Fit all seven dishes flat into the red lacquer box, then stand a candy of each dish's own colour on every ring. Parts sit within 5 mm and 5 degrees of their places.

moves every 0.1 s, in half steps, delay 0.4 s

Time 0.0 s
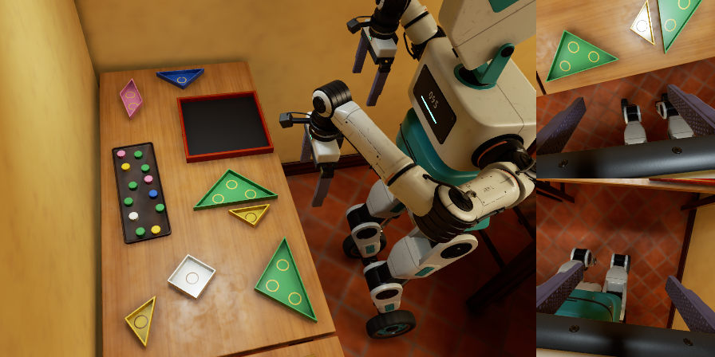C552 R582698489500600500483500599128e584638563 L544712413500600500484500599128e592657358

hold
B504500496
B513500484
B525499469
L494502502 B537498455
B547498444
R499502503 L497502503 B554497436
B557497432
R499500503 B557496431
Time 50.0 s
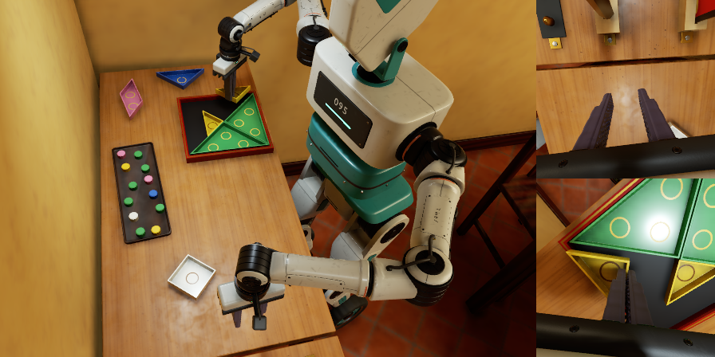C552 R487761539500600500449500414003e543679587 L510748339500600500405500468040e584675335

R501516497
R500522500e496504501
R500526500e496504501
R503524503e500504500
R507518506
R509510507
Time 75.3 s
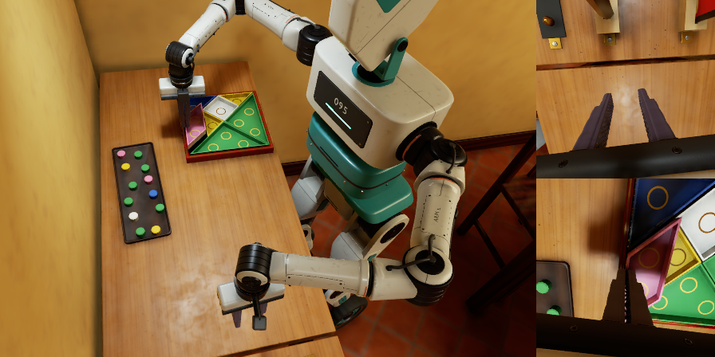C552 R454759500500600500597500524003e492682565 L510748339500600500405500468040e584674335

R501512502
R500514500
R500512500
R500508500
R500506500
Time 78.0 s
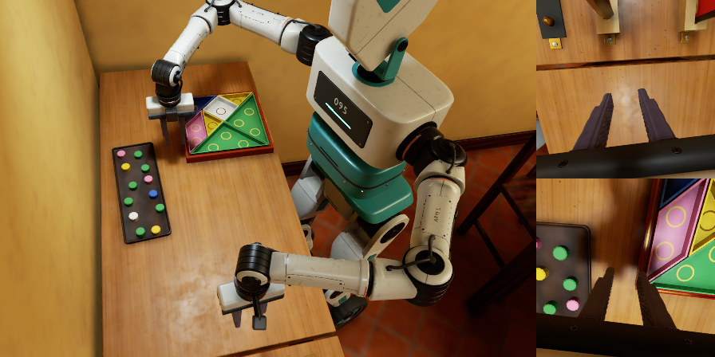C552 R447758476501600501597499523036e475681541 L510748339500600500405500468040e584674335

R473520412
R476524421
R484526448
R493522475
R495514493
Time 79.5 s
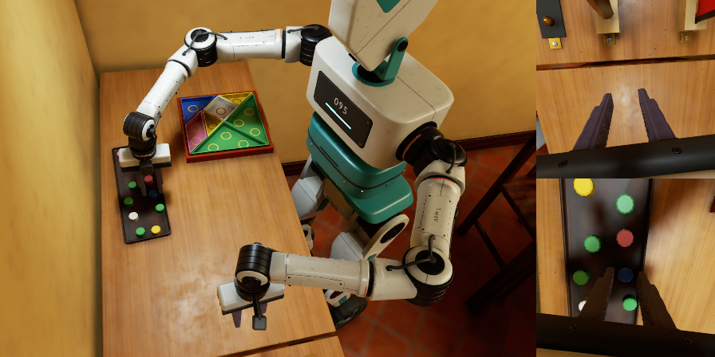C552 R437769439500600500597500524036e469688506 L510748339500600500405500468040e584674335

R500500500500500500464
hold
hold
hold
hold
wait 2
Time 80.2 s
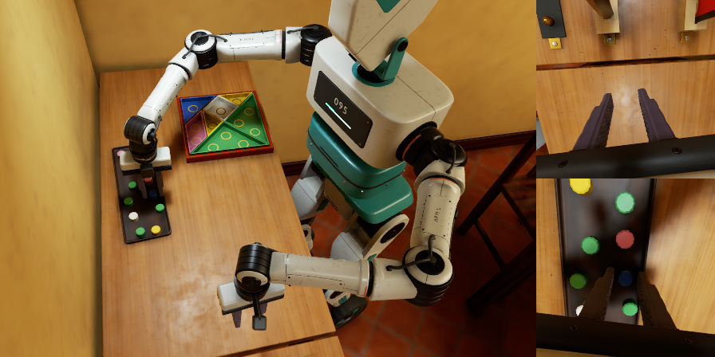C552 R437771439500600500597500524025e469689506 L510748339500600500405500468040e584674335

hold
R500484500
R501466502
R504442516
R507428534e499460541 Le498500501
R512438564
R519460589
R520476602
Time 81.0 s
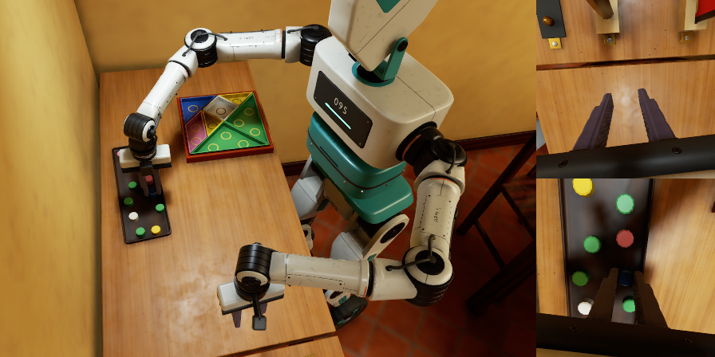C552 R437766440500600500597500524024e468685508 L510748339500600500405500468040e584674335

R520484604
R521488605
R521490605
R520494608
R520496608
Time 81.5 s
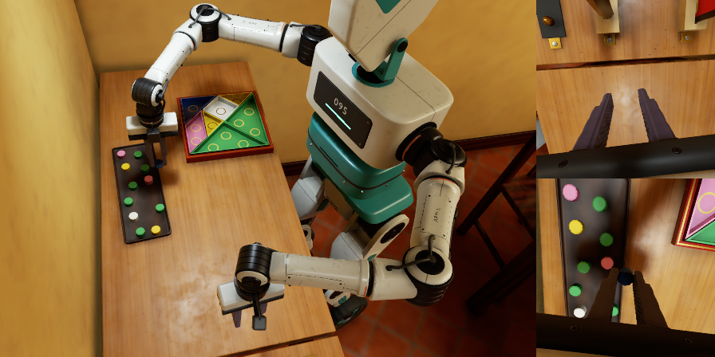C552 R441753461499600499597501524024e472680533 L510748339500600500405500468040e584674335

R521500605
R521504605
R521510605
R519514604
R519518604
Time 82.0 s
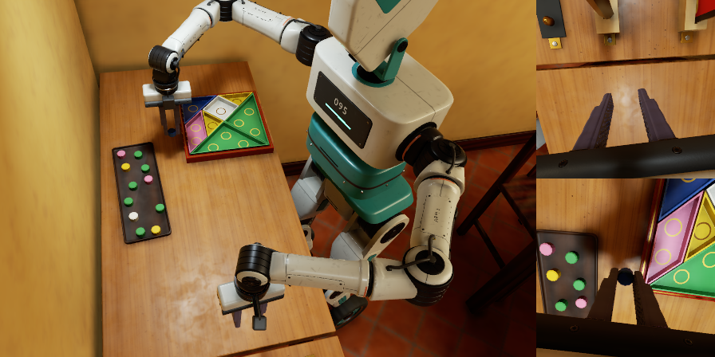C552 R447751490500600499597501524024e486680558 L510748339500600500405500468040e584674335

R520520602
R518528592
R515536573
R508542544
R503544518e505506502 Le502500499
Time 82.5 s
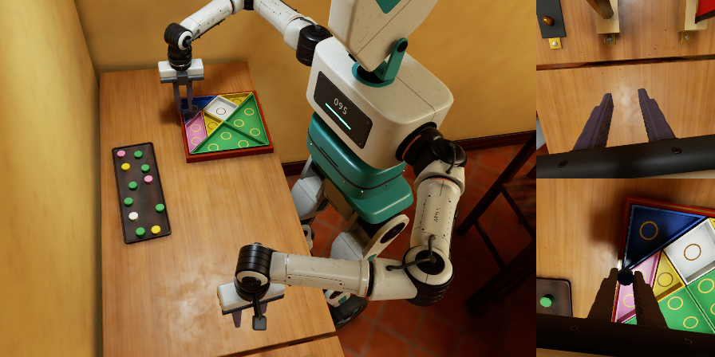C552 R453754519500600499597500524024e506681576 L510748339500600500405500468040e584674335

R500538504
R499526498
R501516497
R500508500501500502510
R500502500500500500506
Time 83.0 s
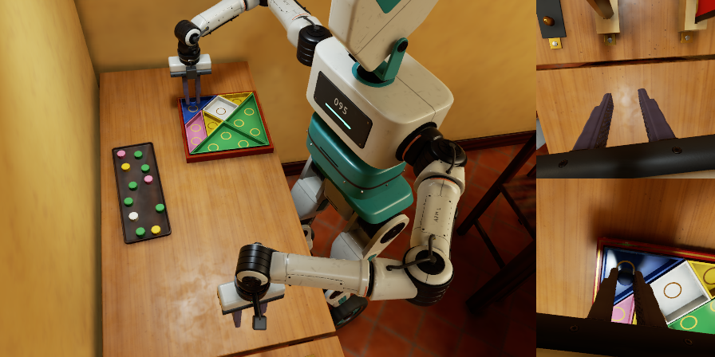C552 R455765533500600500597500524024e512682579 L510748339500600500405500468040e584674335

hold
R500502500500500500500
hold
R500500500
hold
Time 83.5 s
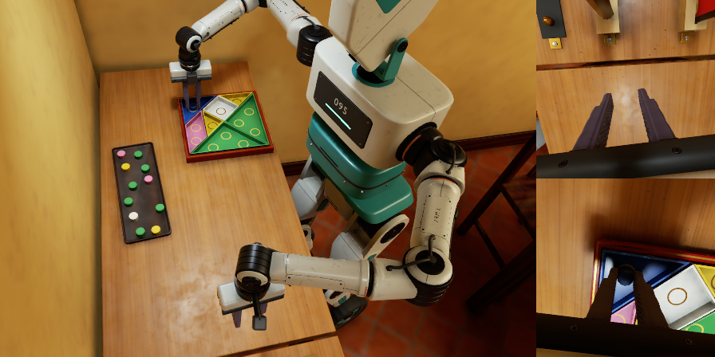C552 R455768533500600500597500524034e512682579 L510748339500600500405500468040e584674335

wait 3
R500486500
R497472497500498500506
R484464480500488500500
R468464461500474500500
R449472440500462500500
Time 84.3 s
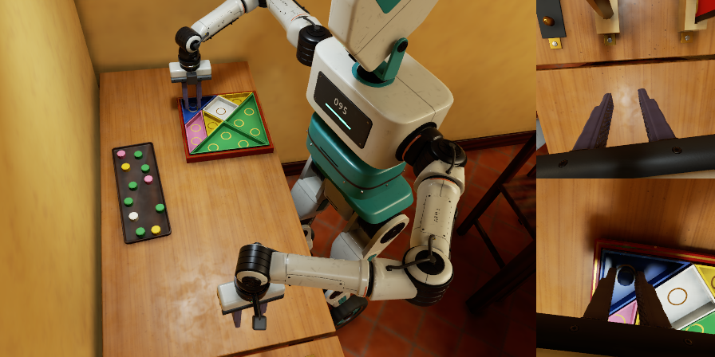C552 R455768533500600500597500524030e512682579 L510748339500600500405500468040e584674335

R436480428500454500500
R431484421500450500500
R431488421500448500500e420494432
R431492421501448502500e426492425
R431496421501448502500e433494421
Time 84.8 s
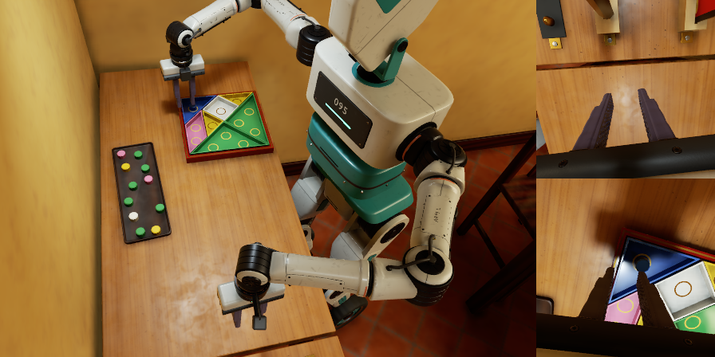C552 R447759523500600500589500546036e500682571 L510748339500600500405500468040e584674335

R431502421501448502500e438500417
R431506421499448503500e444502410
R431510421499448503500e453504405
R432516423499448503500
R437522430501452502500
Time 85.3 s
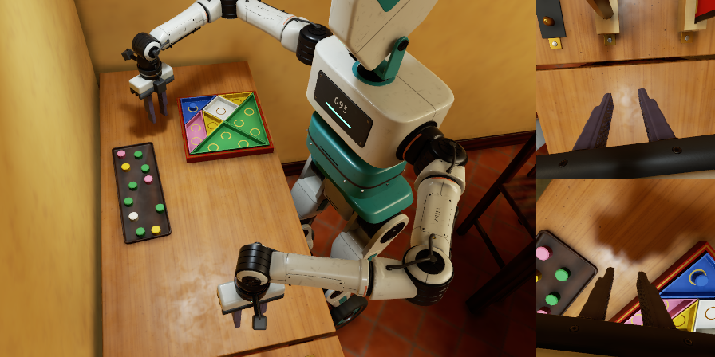C552 R429757503501600500560499580036e483680554 L510748339500600500405500468040e584674335

R445524440501460502500
R461524459499474503500
R480524482499486503500
R492516495
hold
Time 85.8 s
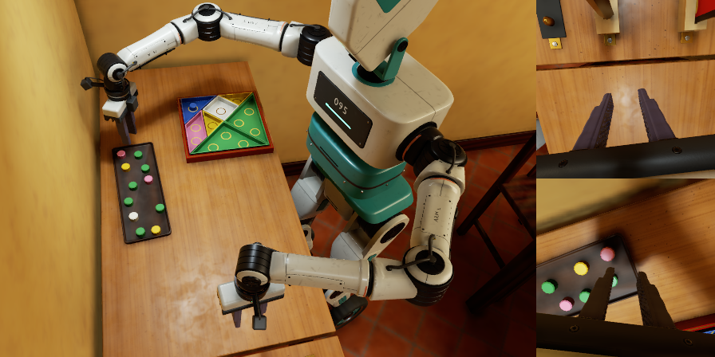C552 R410761480501600500512500599036e469684520 L510748339500600500405500468040e584674335

R498500501501500502500
hold
hold
hold
R500512500
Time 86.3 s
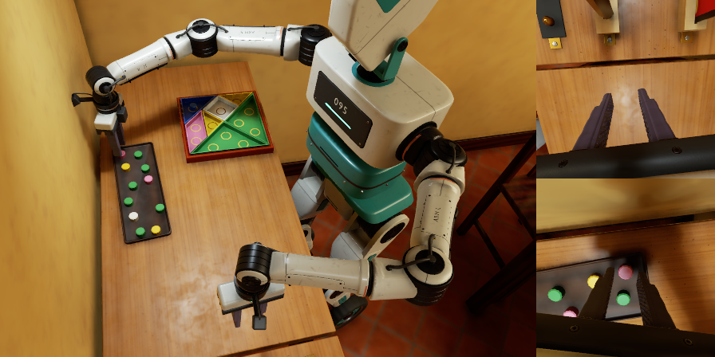C552 R406765476500600500502500600036e469686515 L510748339500600500405500468040e584674335

R500524500
R500530500
R500526500
R500514500
hold
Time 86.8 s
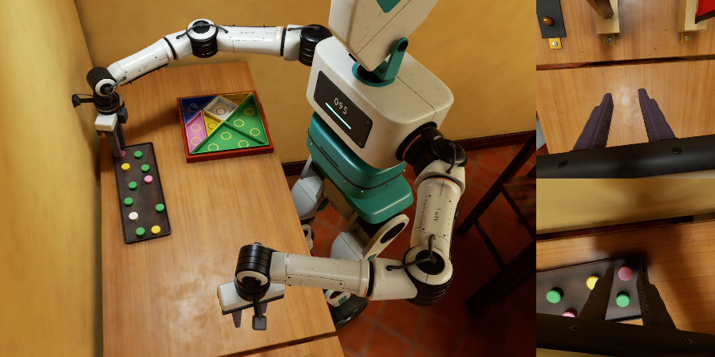C552 R406767476500600500502500600036e469687515 L510748339500600500405500468040e584674335

hold
R502500499500500500464
hold
hold
R499500503
hold
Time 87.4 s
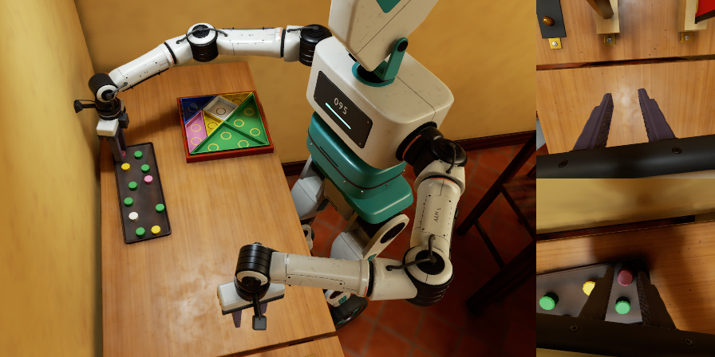C552 R406771476500600500502500600036e469689514 L510748339500600500405500468040e584674335

hold
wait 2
R499488498
R502470499
R516448509500502500500
R531436520500504500500
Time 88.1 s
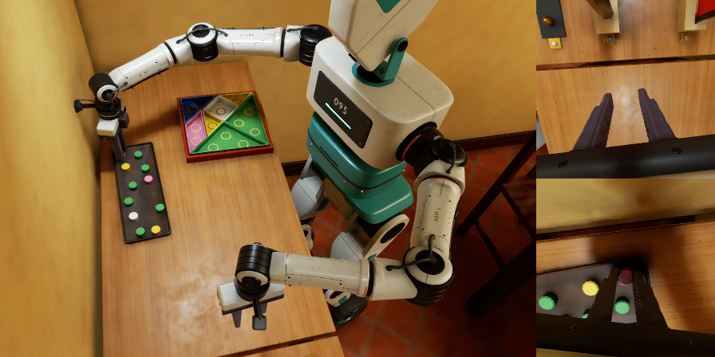C552 R406771476500600500502500600024e469689514 L510748339500600500405500468040e584674335

R557446536499508498500
R578466547499512498500
R590480555501512497500
R592488557500512496500
R592494557499514496500
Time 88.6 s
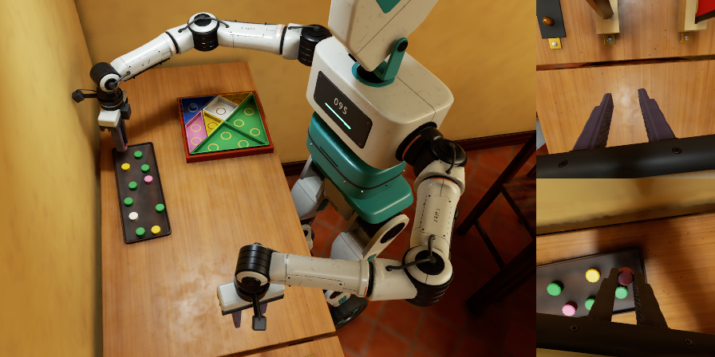C552 R410759479499600500504500600024e471682528 L510748339500600500405500468040e584674335

R592500557499514498500
R592506557501512497500
R591514557500512496500
R587520554500512496500
R579522549501510497500
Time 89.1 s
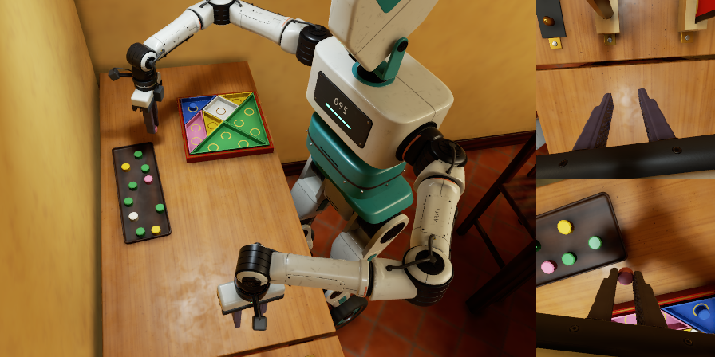C552 R432755492499600500515500599024e480680551 L510748339500600500405500468040e584674335

R554522535499508498500
R531522518
R513514506
R503504501
hold
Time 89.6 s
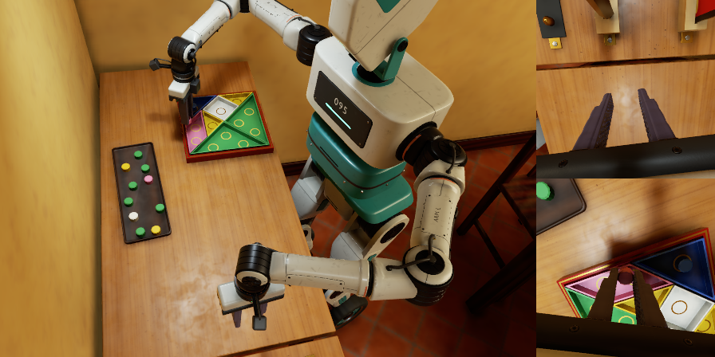C552 R458759508499600500527500596024e500682571 L510748339500600500405500468040e584674335

hold
R500510500
R501520502
R501526502
R500526500
R499518498
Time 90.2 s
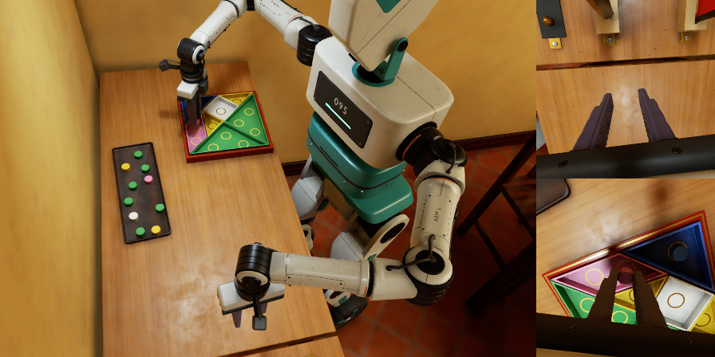C552 R460761510500600500528500596024e500682572 L510748339500600500405500468040e584674335

R499510498501500502510
R500504500503500501506
R500500500500500500500
hold
hold
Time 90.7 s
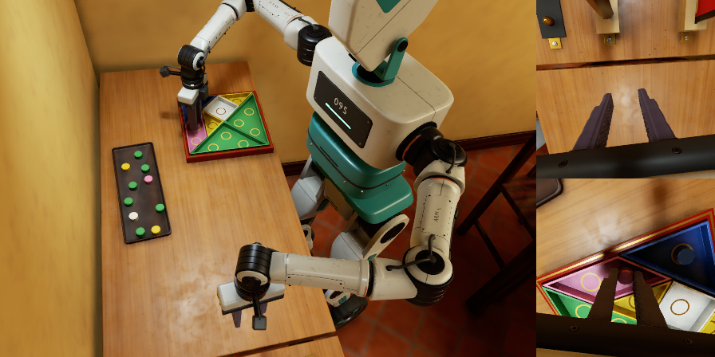C552 R460767510500600500528500596024e500682571 L510748339500600500405500468040e584674335

hold
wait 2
R500488500
R499474496500500500506
R489466476
R475466452
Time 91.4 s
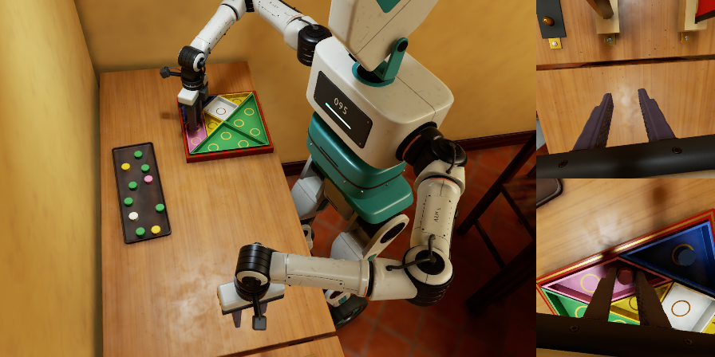C552 R460768510500600500528500596030e500682571 L510748339500600500405500468040e584674335

R464472428e438492445 Le501500502
R456480414
R452484409
R454492408
R454498408500500500500
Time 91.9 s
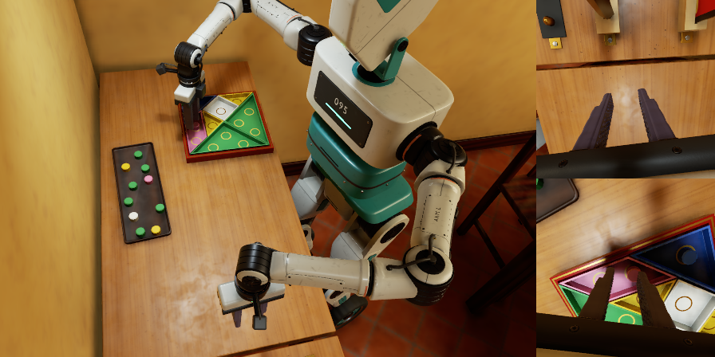C552 R457760502500600500528500596036e492681565 L510748339500600500405500468040e584674335

R454502408
R453508406
R452514409
R455520417
R461524425
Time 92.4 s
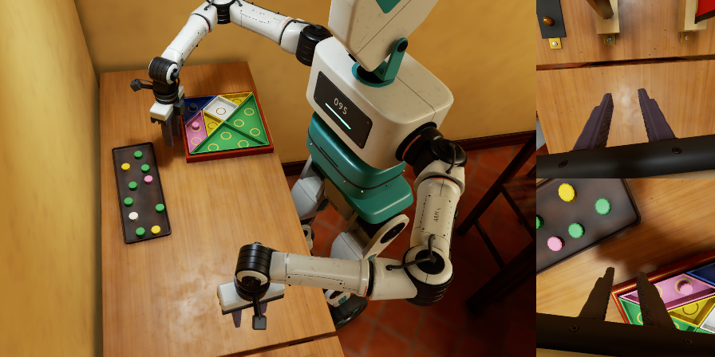C552 R444758477501600501528499596036e475680541 L510748339500600500405500468040e584674335

R474526450
R486524475
R493514492
hold
hold
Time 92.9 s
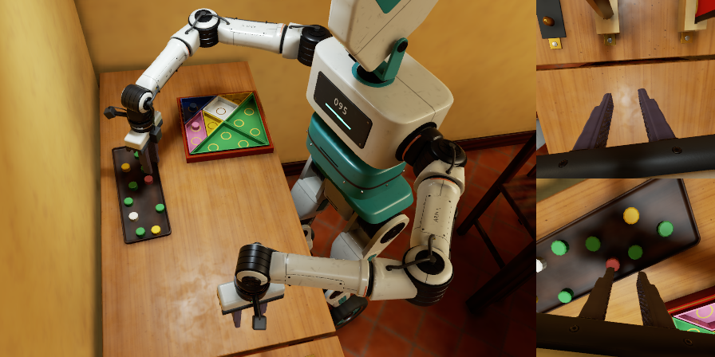C552 R432762454501600501528499596036e469684517 L510748339500600500405500468040e584674335

hold
R500512500
R500524500
R500528500
R501526502
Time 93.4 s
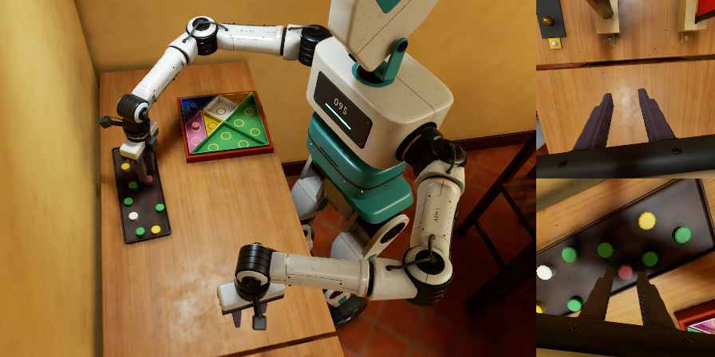C552 R431765452500600500528499596036e469684516 L510748339500600500405500468040e584674335

hold
R500504500
hold
R500500500500500500464
hold
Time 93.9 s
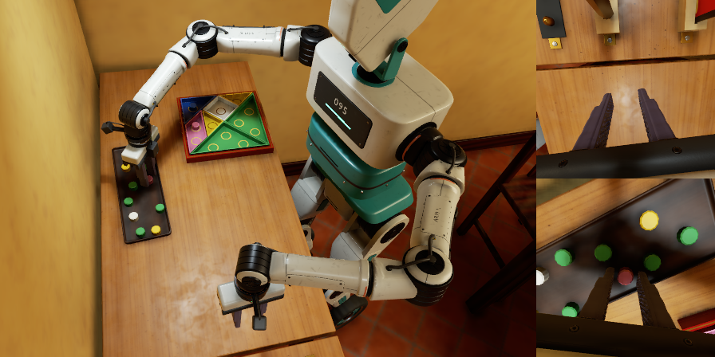C552 R431771453500600500528499596036e469687515 L510748339500600500405500468040e584674335

hold
hold
hold
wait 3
R500486500
R503468503
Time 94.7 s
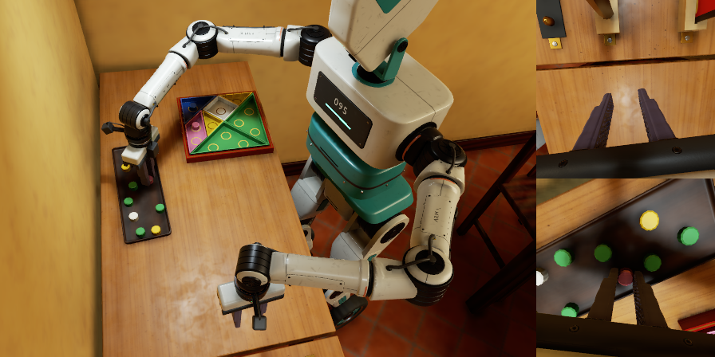C552 R431771452500600500528500596024e469687515 L510748339500600500405500468040e584674335

R512446515
R524436534e504462550
R541448557
R555468575
R560484584
R563494587
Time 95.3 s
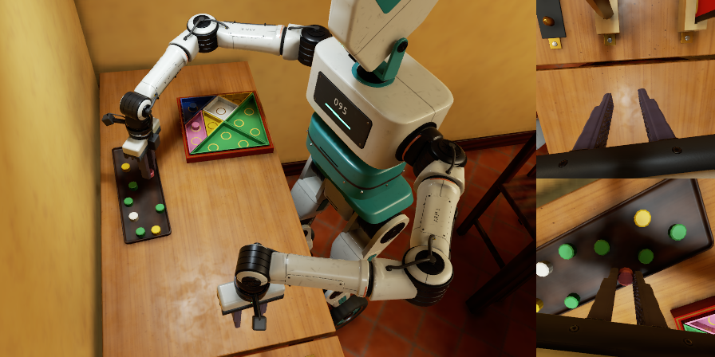C552 R434760456499600500528500596024e469682522 L510748339500600500405500468040e584674335

R565502586
R563508585
R559516582
R554524574
R536526550
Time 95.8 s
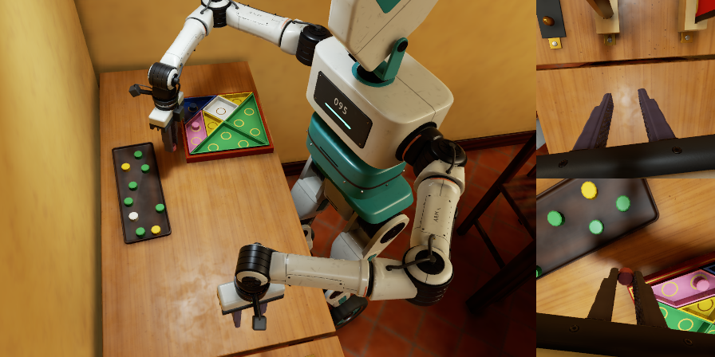C552 R450756478499600500528500596024e479680548 L510748339500600500405500468040e584674335

R521522526
R508514510
hold
hold
hold
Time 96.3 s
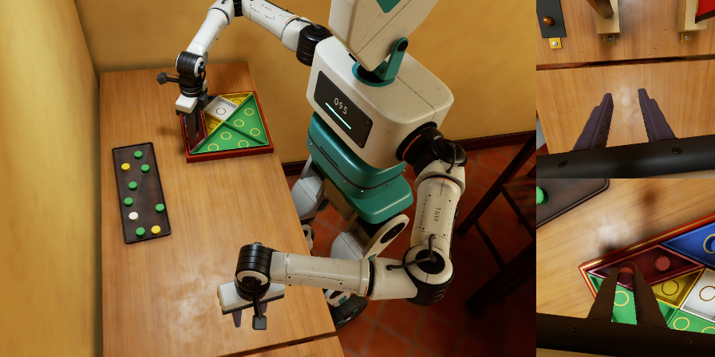C552 R462761494500600500528500596024e490682563 L510748339500600500405500468040e584674335

R500508500
R500518500
R500526500
R498526501
R498518501
R500510500498500501510
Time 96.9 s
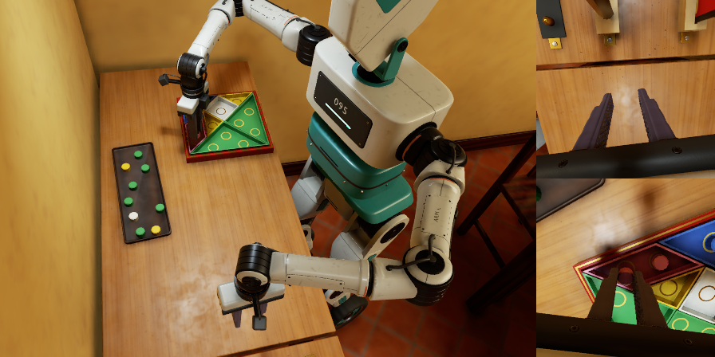C552 R462763495500600500528499596024e490682563 L510748339500600500405500468040e584674335

R500504500498500501506
hold
hold
hold
hold
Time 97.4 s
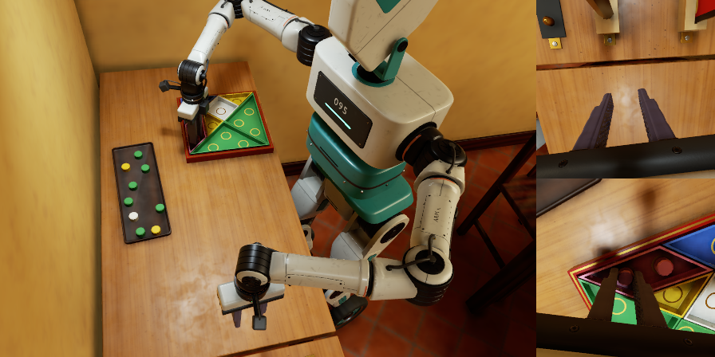C552 R462768495500600500528500596024e490683563 L510748339500600500405500468040e584674335

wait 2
R500486500
R499474496502500499506
R483466479
R465462458e467486464 Le500502500
R449470440
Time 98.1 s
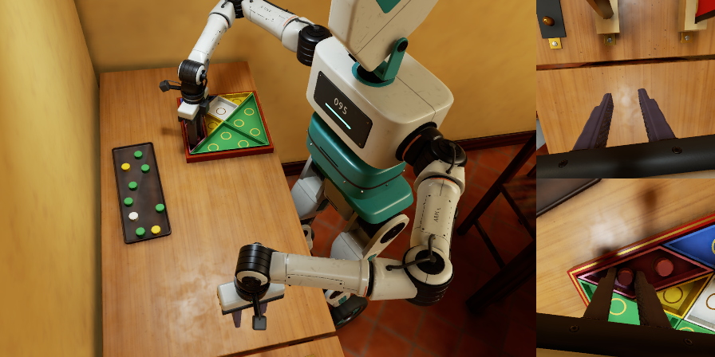C552 R462768495500600500528500596030e490683563 L510748339500600500405500468040e584674335

R438480427
R435488420
R433490421
R434496423
R433502421e469500409
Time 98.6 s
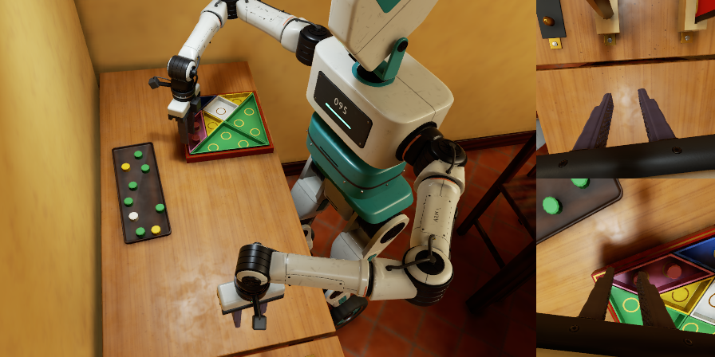C552 R455759487500600500528500596036e483681555 L510748339500600500405500468040e584674335

R431508420e474502405
R433514421e481504400
R438520427499500503500e490514401
R443524436
R460526457
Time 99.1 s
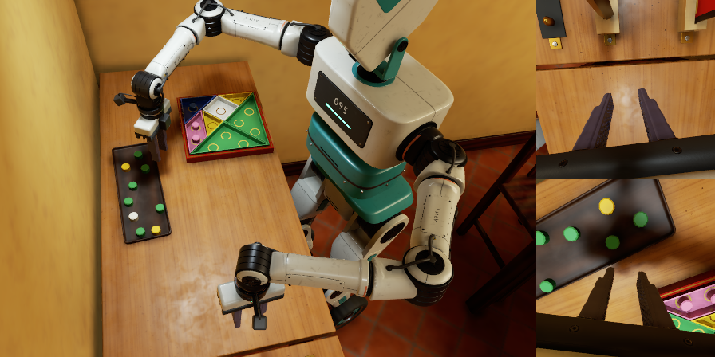C552 R437758465501600501528499596036e471680530 L510748339500600500405500468040e584674335

R479524478
R491516493
hold
hold
hold
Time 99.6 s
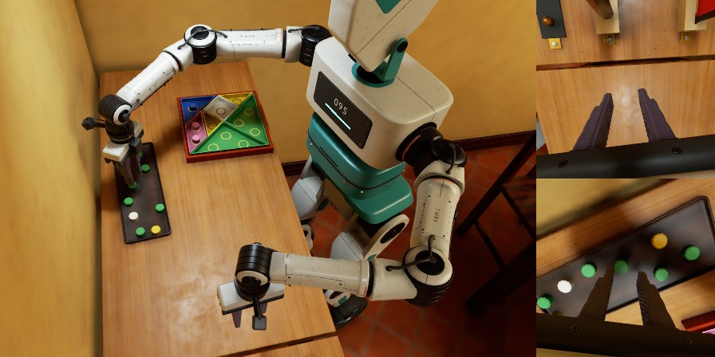C552 R421763446502600501528499596036e469685502 L510748339500600500405500468040e584675335

R499512503
R501524502
R500528500
R499524498
R500514500
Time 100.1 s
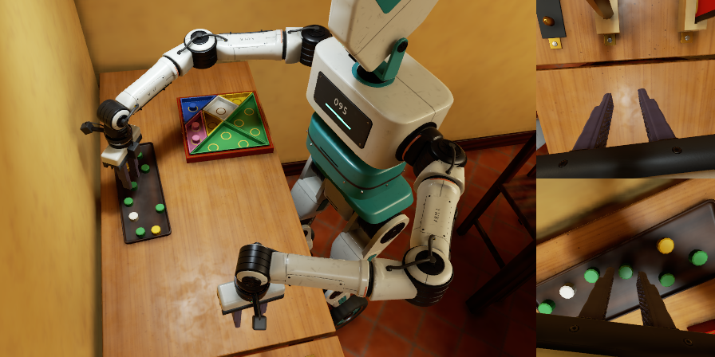C552 R421765446500600500528500596036e469686502 L510748339500600500405500468040e584675335

R500506500
hold
R502500499500500500464
hold
hold
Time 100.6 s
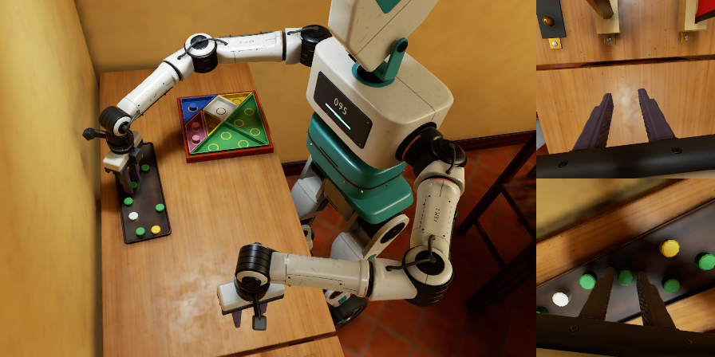C552 R421771446500600500528500596036e469688501 L510748339500600500405500468040e584675335

hold
hold
hold
R500486500
R501470502
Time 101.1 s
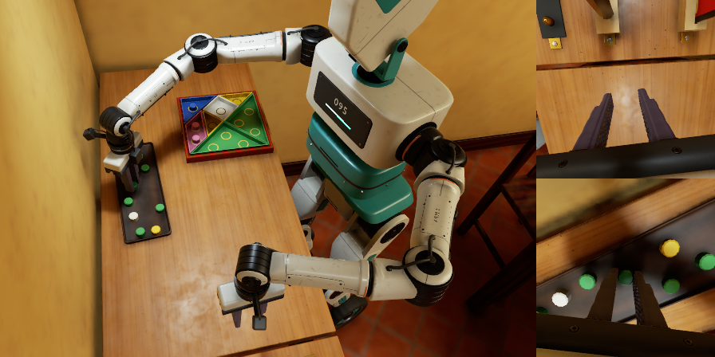C552 R421771446500600500528500596024e469688501 L510748339500600500405500468040e584675335

R509448507
R520432518
R542438537
R561456554
R572472565
R575482568
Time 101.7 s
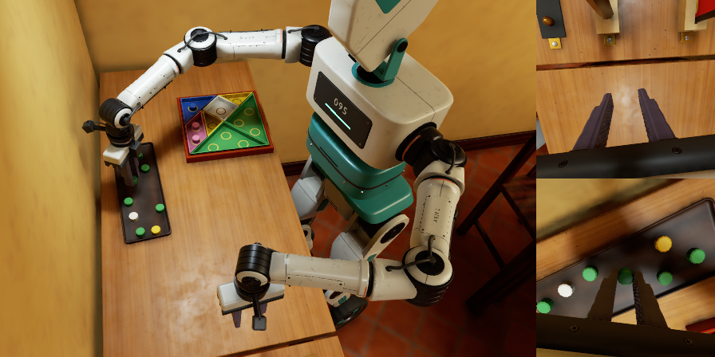C552 R423760448500600500528500596024e468683507 L510748339500600500405500468040e584675335

R578490569
R578492569e529492585
R578494569e533492581
R578498569
R578502569
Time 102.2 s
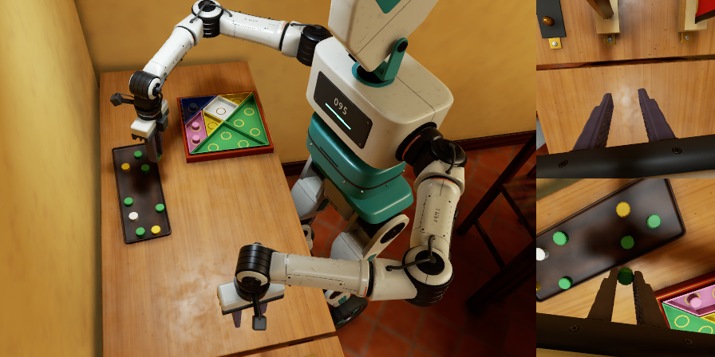C552 R442752464499600500528501596024e472679533 L510748339500600500405500468040e584675335

R577506567
R577512567
R578516569
R575520568
R572522565
